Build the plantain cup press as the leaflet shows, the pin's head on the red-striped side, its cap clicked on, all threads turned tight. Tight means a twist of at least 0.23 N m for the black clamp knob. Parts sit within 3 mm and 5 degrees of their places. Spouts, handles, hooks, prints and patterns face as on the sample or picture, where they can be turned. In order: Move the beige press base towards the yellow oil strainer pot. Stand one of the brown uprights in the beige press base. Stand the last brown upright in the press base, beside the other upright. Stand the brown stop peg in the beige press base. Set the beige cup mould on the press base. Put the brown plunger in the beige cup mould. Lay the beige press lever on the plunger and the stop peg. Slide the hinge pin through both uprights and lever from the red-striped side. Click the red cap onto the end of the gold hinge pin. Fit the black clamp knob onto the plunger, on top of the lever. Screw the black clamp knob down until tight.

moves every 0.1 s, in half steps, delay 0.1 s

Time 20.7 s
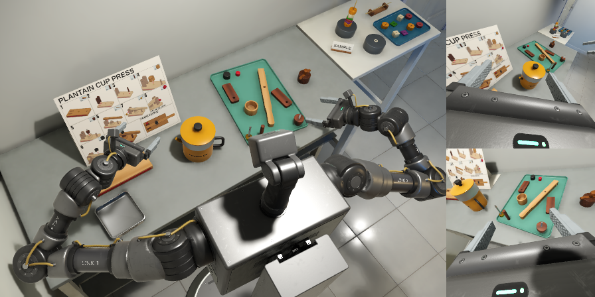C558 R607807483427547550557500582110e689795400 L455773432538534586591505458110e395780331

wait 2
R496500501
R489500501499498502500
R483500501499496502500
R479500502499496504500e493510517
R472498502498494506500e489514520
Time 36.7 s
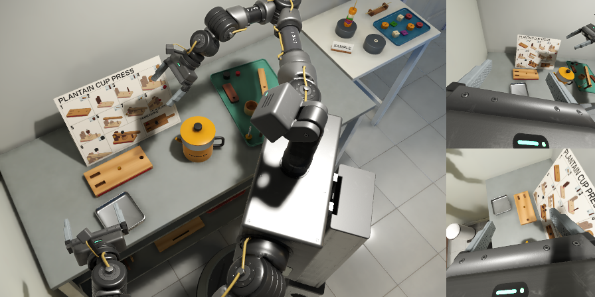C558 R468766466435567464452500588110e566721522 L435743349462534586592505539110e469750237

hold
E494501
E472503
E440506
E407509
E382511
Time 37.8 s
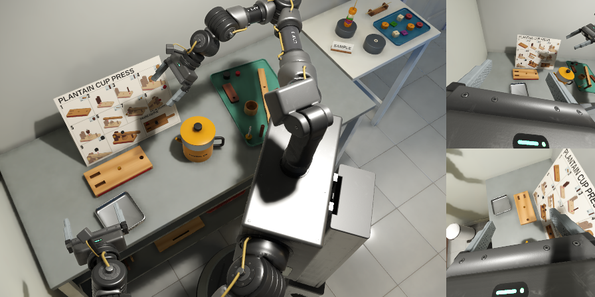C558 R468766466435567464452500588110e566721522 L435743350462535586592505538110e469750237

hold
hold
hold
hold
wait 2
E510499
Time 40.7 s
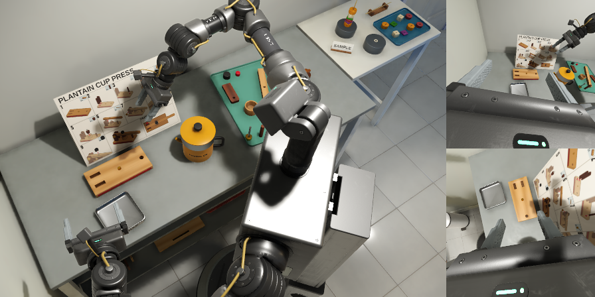C558 R450785457453584473450500587058e533720515 L435743350462535586592505539110e469750237

R436584465512500480500e391512433
R437586467511498482500
R442590468511498482500
R446590470510500484500
R451596473508500485500
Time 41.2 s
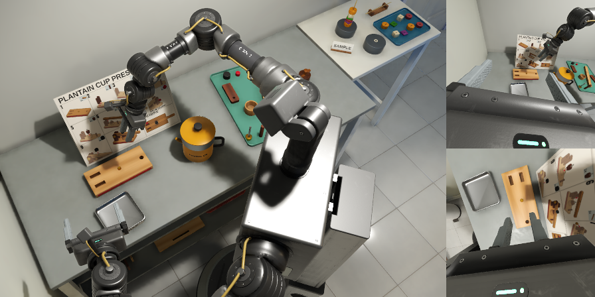C558 R434808448470594482449500586035e505725497 L435743349462535586592505539110e469750237

R459596477508500488500
R466590482508500491500
R477578488
R484564493503500497500
R493542498
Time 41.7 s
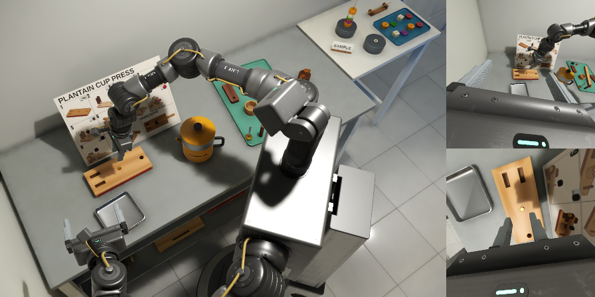C558 R425831442479597487449500586035e490738478 L435743349462535586592505539110e469750237

R497522500
R498510501500500500500
hold
R500500500
hold
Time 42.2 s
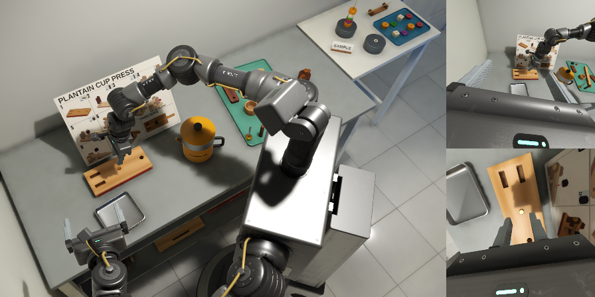C558 R424836442479597488449500586035e489742474 L435743349462534586592505538110e469750237

hold
R500506500
R499516498
R497532497
R495544497
R496548498
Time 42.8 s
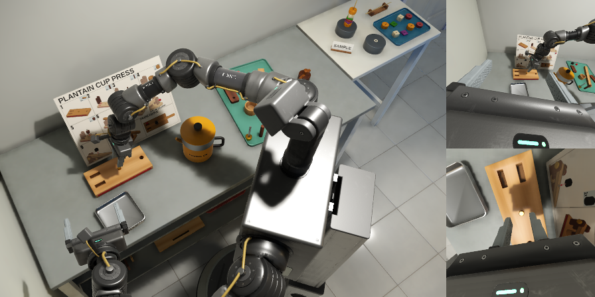C558 R423840442480597488449500586035e488744473 L435743349462535586592505539110e469750237

R496544498
R496536498
R496530498
R499522498
R500514500
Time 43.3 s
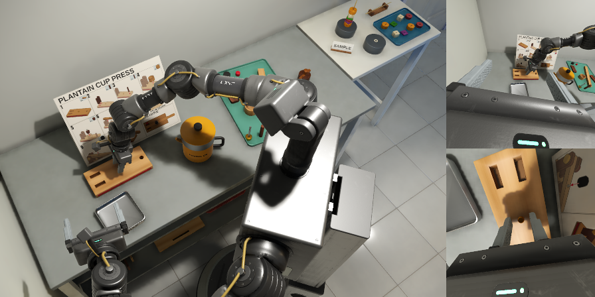C558 R422850441479597488449500586035e487751467 L435743350462535586592505539110e469750237

hold
hold
hold
R500498500500500500465
hold
R500500500
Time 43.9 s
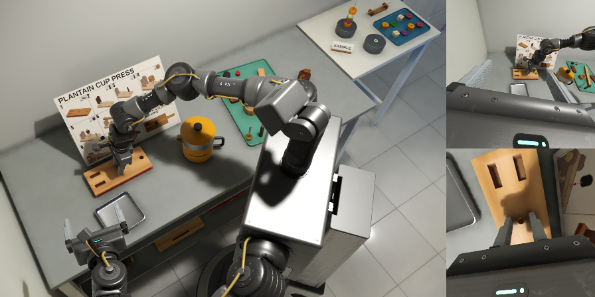C558 R422851441479597488449500586027e487752466 L435743349462535586592505538110e469750237

hold
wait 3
R500498500
R500494500
R500484500
R500474500
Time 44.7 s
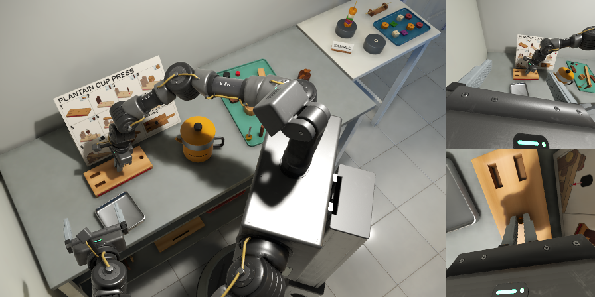C558 R422851441480597488449500586013e487752467 L435743350462535586592505538110e469750237

R500466500
R503464500
R500470500
R500482500
hold
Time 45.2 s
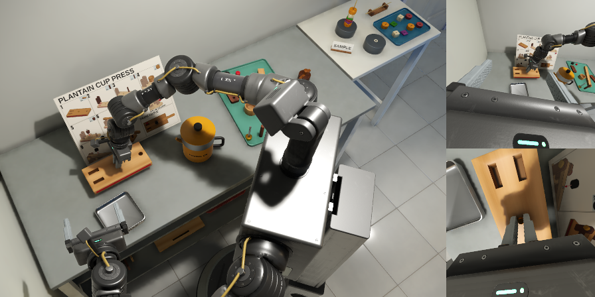C558 R422844441480597488449500586013e487748469 L435743350462535586592505538110e469750237

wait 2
R502496499
hold
R503496497
hold
R502496499
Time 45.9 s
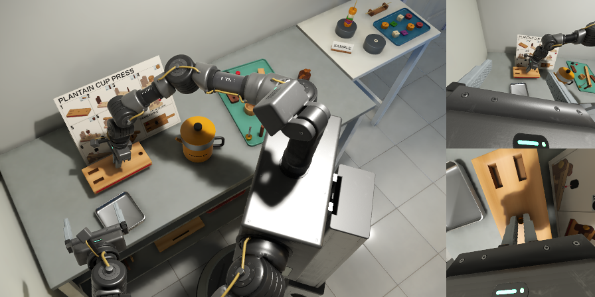C558 R422844441480597488449500586013e487747470 L435743350462535586592505538110e469750237

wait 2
R504490499500502500500
R509482498500504500500
R520472496500512500500
R532468494500520500500
R549468490500526500500
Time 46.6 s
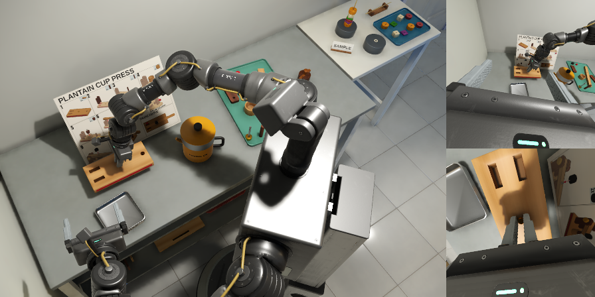C558 R425840440479597489455500589013e488746472 L435743350462535586592505538110e469750237

R562472487500532497500
R568480484500536497500
R572488483500536497500
R574498482500536500500
R575504483500538500500
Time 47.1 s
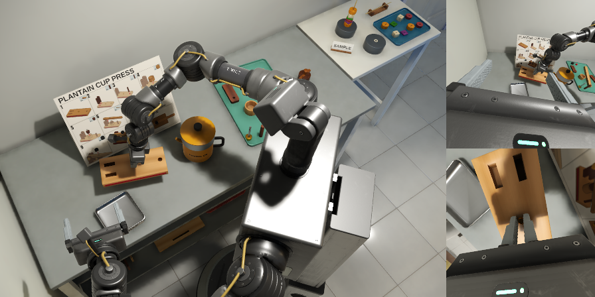C558 R441835437478597496483500599013e494745481 L435743350462535586592505538110e469750237

R574510482500538500500e511518507
R572518483500538500500e507522499
R568528484498534501500e506526495
R559536486498530501500
R543538489500524500500
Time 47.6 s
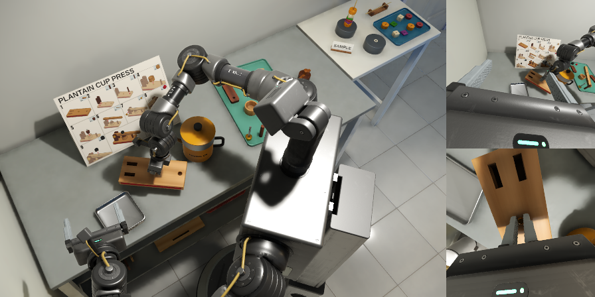C558 R459841433477597504516500599013e497750483 L435743350462534586592505538110e469750237

R530538493500516500500
R516532497500508500500
R509526498500504500500
R502516499
R502512499
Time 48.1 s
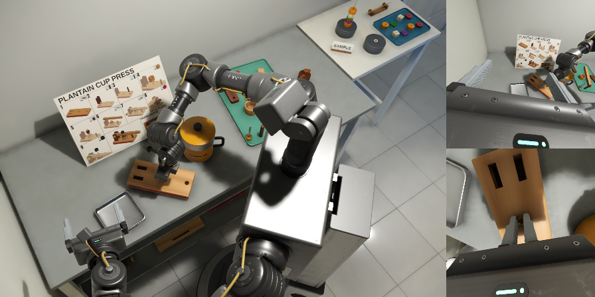C558 R465850432477597506527500596013e498758481 L435743350462535586592505538110e469750237

R500506500
hold
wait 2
R500502500500500500517
hold
hold
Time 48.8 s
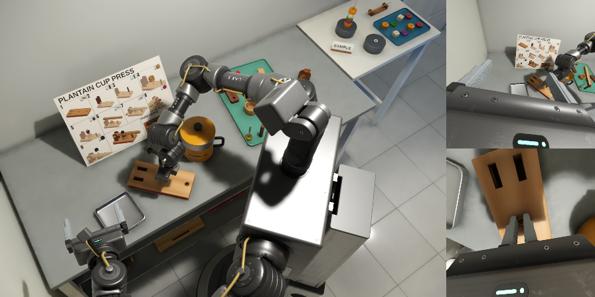C558 R464851432477597506527500596013e499759481 L435743349462534586592505538110e469750237

hold
hold
hold
R503498500
R503492500
R503484500
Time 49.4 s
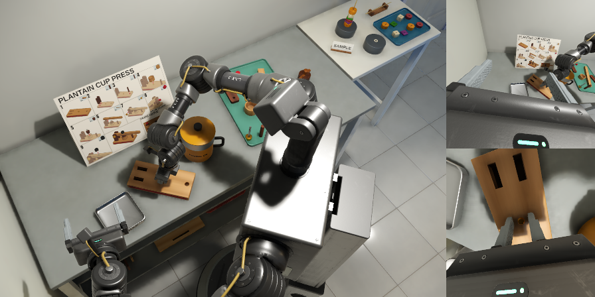C558 R465851432477597506526500596030e499759481 L435743349462535586592505538110e469750237

R503470500
R504458502
R505442503e482442507
R509430508e475414505
R516418518503502500500e478398508
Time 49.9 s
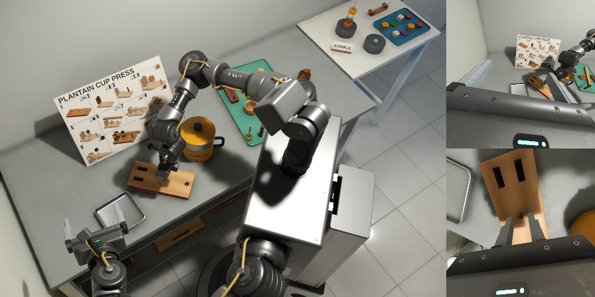C558 R466843432477597506526500596030e497753482 L435743350462535586592505538110e469750237

R523414527503506500500e488392513
R531410542504510502500e497384518
R537414555507516502500e508390519 Le498502501
R534422571510520502500e518398521
R529428583511522504530e528404524
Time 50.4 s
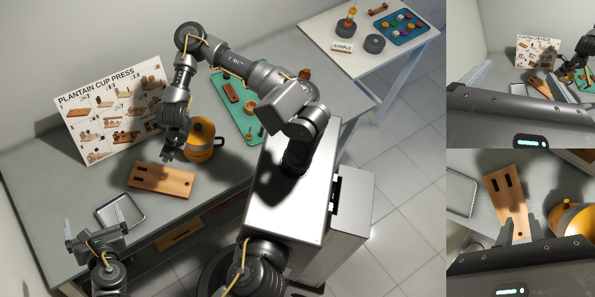C558 R472821440475596511533498594030e495725486 L435743349462534586592505538110e469750237

R521440595512524505500e541424536
R516450602512526505500e550448544
R514460606511526507500e558466550
R515468610512524508500
R522476612512524508500
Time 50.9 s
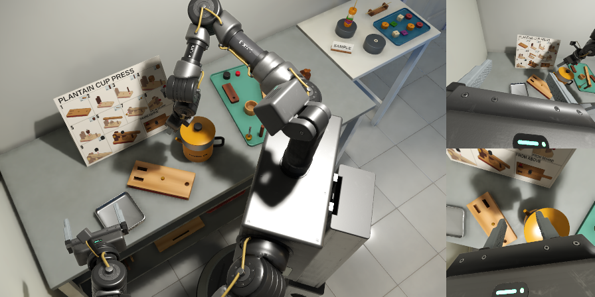C558 R477806464475593525552491585060e506708496 L435743349462534586592505538110e469750237

R531484610511522509500
R539488608511522509500
R547494605511520509500e584506549
R553498602511520509500
R557502598511518509500
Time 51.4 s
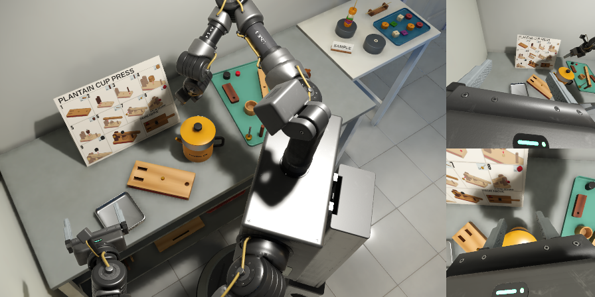C558 R486802493474588539569489572060e527708511 L435743350462534586592505538110e469750237

R565506592510518512500
R572510588510518512500
R579516577510518512500
R587522568510518512500
R591530551509518513500
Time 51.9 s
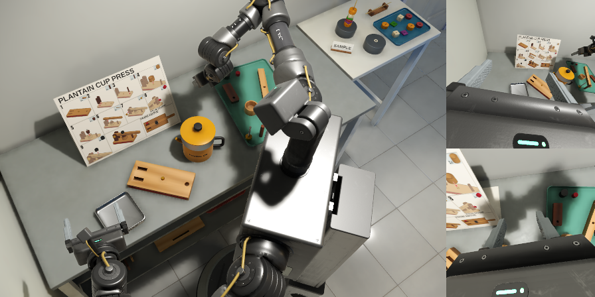C558 R503804516473582551581491558060e556716521 L435743350462534586592505538110e469750237

R593538539509518513500e625560502
R589546524508516512500e620556493
R581550515508514512500
R563548509508510509500
R543544508505506506500
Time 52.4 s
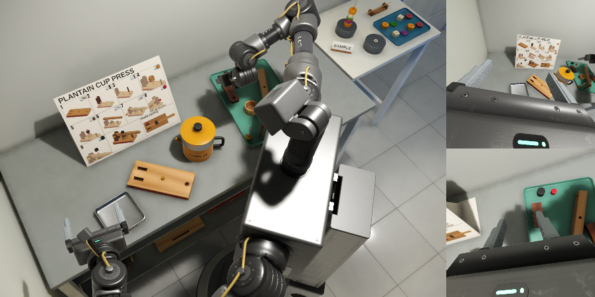C558 R526814526472575560589497545060e587729521 L435743350462535586592505538110e469750237

R526540506502504506500
R521538509501504504500
R519546513501502504500
R517564520501502504500
R514568522
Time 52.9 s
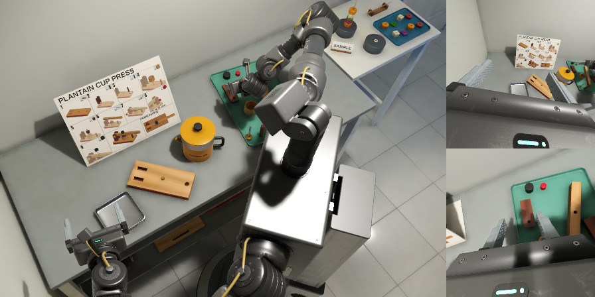C558 R535826528473572564592499540060e598731518 L435743349462534586592505538110e469750237

R504562517e445526510
R501546510e466526503
R500528503e484520500
R502512499
R500504500
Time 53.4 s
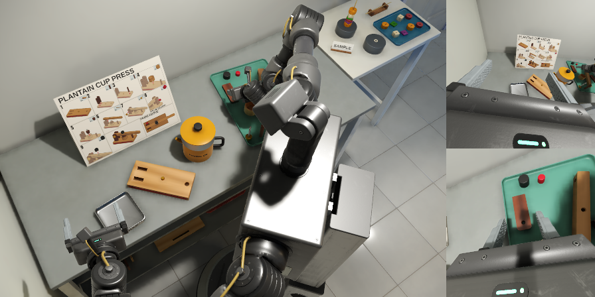C558 R537840532472571565592500540060e588736520 L435743350462535586592505538110e469750237

R500502500
hold
hold
hold
hold
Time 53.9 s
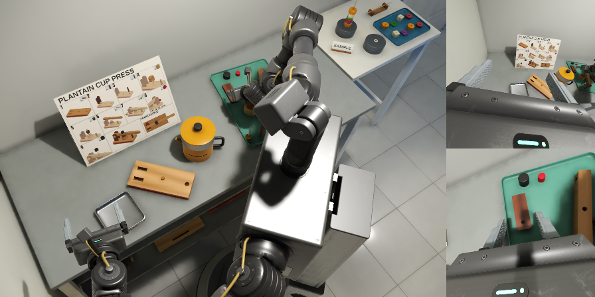C558 R537840532472571565592500540060e587737520 L435743350462535586592505538110e469750237

hold
R498500501
hold
hold
hold
R498506501
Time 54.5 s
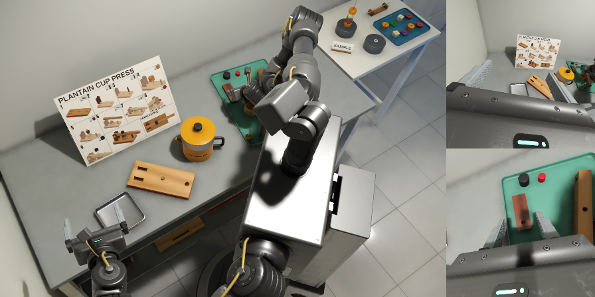C558 R537840532472571565592500540060e587737520 L435743350462535586592505538110e469750237

R497516505
R495530510
R492540512e480530498
R493542514e482534497
R495542512
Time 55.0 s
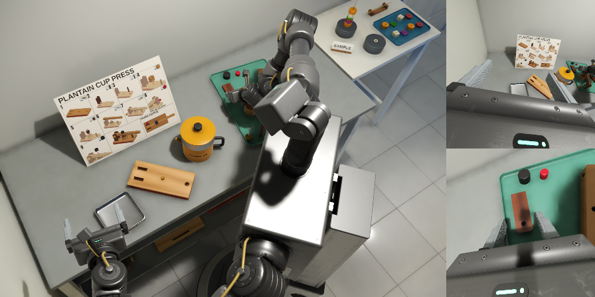C558 R535847535472571565592500540060e584741520 L435743350462535586592505538110e469750237

R495534510
R496526508
R497518505
R498512504
hold
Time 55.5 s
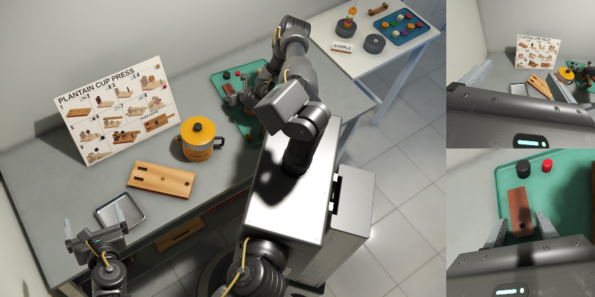C558 R534855537472571565592500540060e579746520 L435743350462535586592505538110e469750237

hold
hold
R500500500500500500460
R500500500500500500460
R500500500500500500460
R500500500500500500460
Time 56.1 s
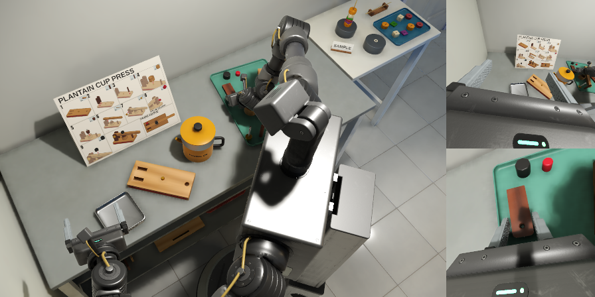C558 R534855537472571565592500540040e579747520 L435743350462535586592505538110e469750237

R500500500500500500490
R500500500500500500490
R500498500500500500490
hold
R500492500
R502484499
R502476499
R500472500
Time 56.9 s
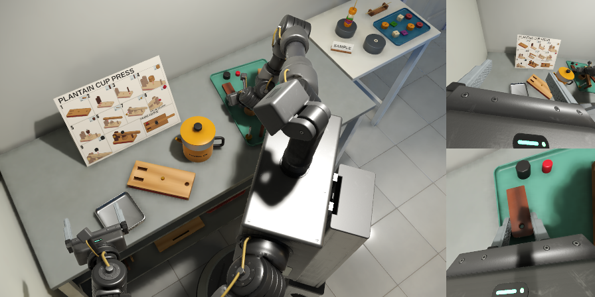C558 R534853537472571565592500540039e580746520 L435743350462535586592505538110e469750237

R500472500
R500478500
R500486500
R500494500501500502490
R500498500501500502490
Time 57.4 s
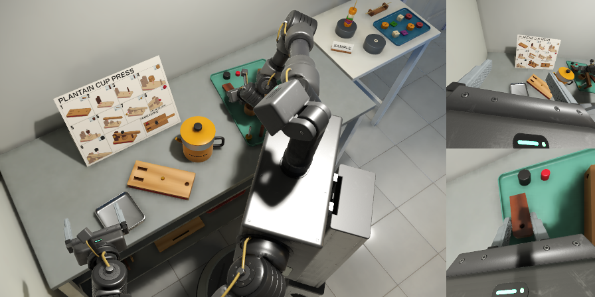C558 R534848537472571565592500540038e583742520 L435743350462534586592505538110e469750237

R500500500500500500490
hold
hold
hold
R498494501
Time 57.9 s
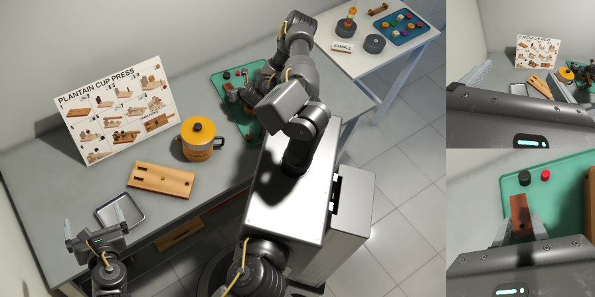C558 R534847537472571565592500540038e583742520 L435743350462535586592505538110e469750237

R494486502
R485470504
R474456504497500500500
R457440499491502502500
R445430491486504502500
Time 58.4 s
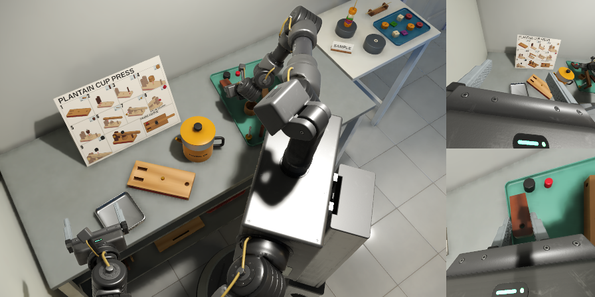C558 R530841538472572564592501540038e586738520 L435743350462535586592505538110e469750237

R438426479480504501500
R434432469474504501500
R430440457470506502500
R424444444466508503500
R420450434464510501500
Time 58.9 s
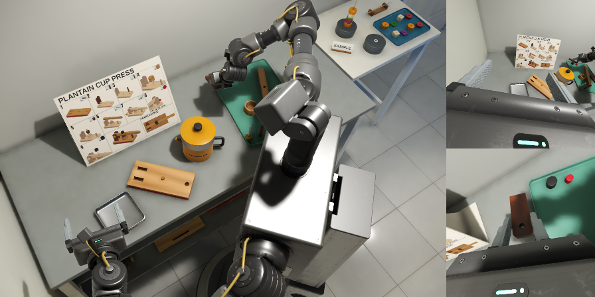C558 R513823530472583548593511535038e584732521 L435743350462534586592505539110e469750237

R421458425462510501500
R420466418460510500500e419494503
R420470416460510500500e418490499
R421474413460510500500e421492496
R425480412462510498500e423496492
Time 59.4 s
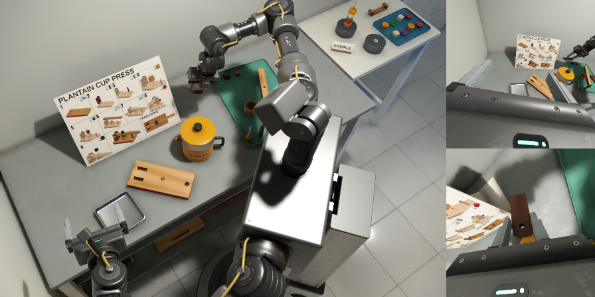C558 R493813510474595520596522520038e565731522 L435743350462535586592505539110e469750237

R425484409461510497500
R426486410462508498500
R428490406462508498500
R432494408462510496500
R434496407462510496500
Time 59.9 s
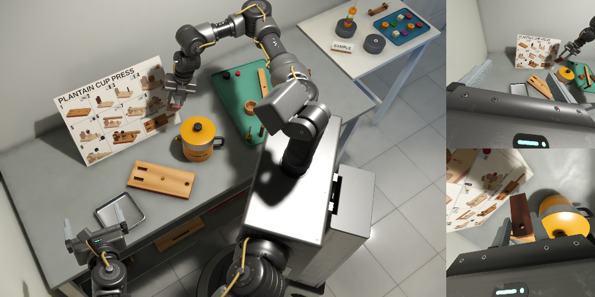C558 R474810487477597489597523504038e546732519 L435743350462535586592505539110e469750237

R432500405462510496500
R434506404461510494500e434520472
R435510405462510493500
R437516404462508493500
R440522401462508493500
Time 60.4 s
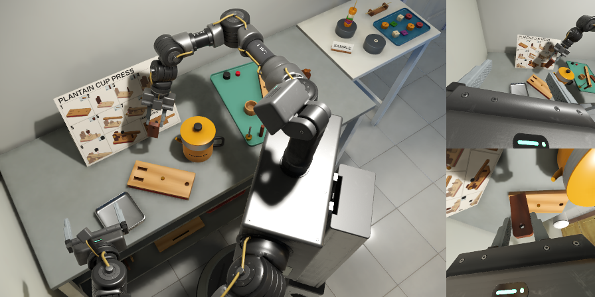C558 R457811462481589459598515488038e529737512 L435743350462535586592505539110e469750237

R445532405464508491500
R449540407464508491500
R461552417469508492500
R472560430476506494500
R483560446486504496500
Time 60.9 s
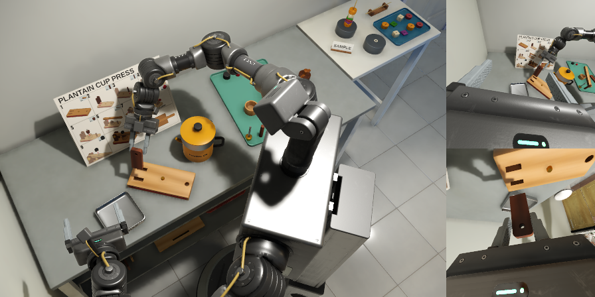C558 R444821439484574435598502479038e515751500 L435743349462535586592505539110e469750237

R491552465493502498500
R497538481
R501524492
R502510496
R502504499
